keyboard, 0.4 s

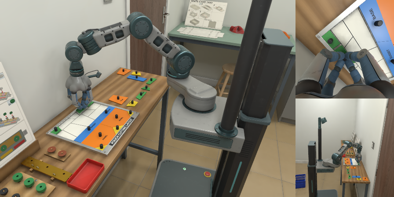R -290 594 889, 0 100 0, -22 0 -97, 6, tips 0 -13 156, 13 0 157, 0 12 157, -13 0 157. Base. Camera 634, 2 53 85, 100 -3 0

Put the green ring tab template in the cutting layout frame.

> f3 w1 x6
